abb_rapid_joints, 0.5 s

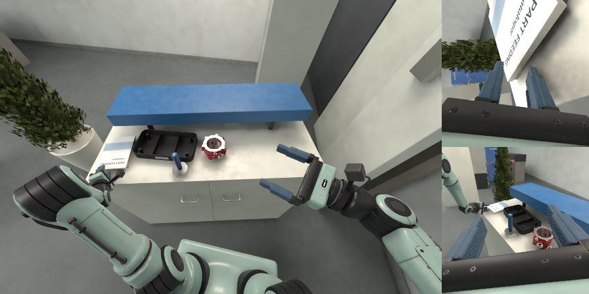R joints -24 -31 -18 132 64 55 66, 251 -74 1271, 36 93 -7, 92 -35 20, 94. L joints 44 18 -23 123 -28 -48 102, 272 638 935, 65 63 -42, -31 -29 -91, 36. Torso joints 337. Camera 28 15 1615, 59 12 -80, 20 -98 0
T_ROB_R: MoveAbsJ [-23.5,-30.7,-17.9,132.2,63.7,54.7,66.2], vmax, fine, tool0;
T_ROB_R: g_MoveTo 94.0;
T_ROB_L: MoveAbsJ [44.4,17.9,-22.7,123.3,-27.9,-47.6,102.3], vmax, fine, tool0;
T_ROB_L: g_MoveTo 36.3;
Set_torso [337.2];

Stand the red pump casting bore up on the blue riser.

T_ROB_R: MoveAbsJ [-23.5,-30.7,-17.9,132.2,63.7,54.6,66.2], vmax, fine, tool0;
T_ROB_L: MoveAbsJ [43.9,1.3,-21.7,125.7,-44.1,-26.8,113.4], vmax, fine, tool0;
T_ROB_L: g_MoveTo 59.9;
